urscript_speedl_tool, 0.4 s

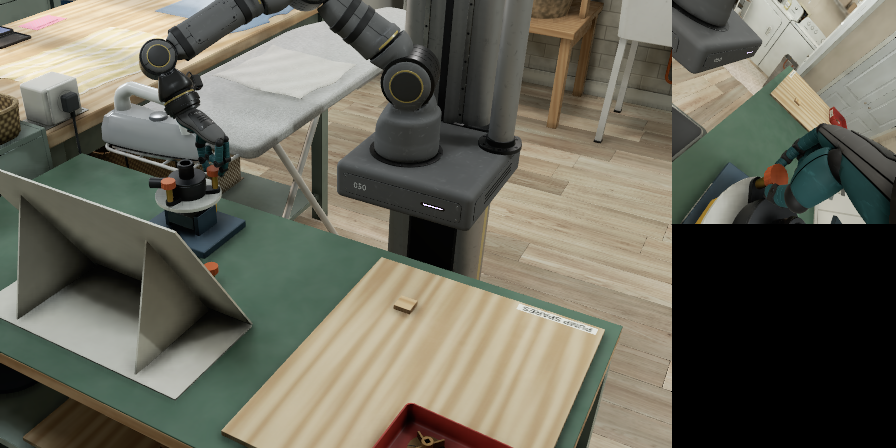R -217 678 1260, 0 100 1, 80 1 -60, 10, tips 11 23 104, 15 54 105, 5 37 56. Base. Camera 811, 0 53 85, 100 -1 0

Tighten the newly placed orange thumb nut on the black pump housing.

speedl(in_tool([-0.002, 0.000, 0.000, -0.01, 0.00, 1.97]), a=5)
rq_move(255)
set_thumb([0.004, 0.001, 0.001])
set_index([0.000, 0.000, 0.000])
set_middle([0.000, 0.003, -0.007])
set_base([0.000, 0.000, 0.000])
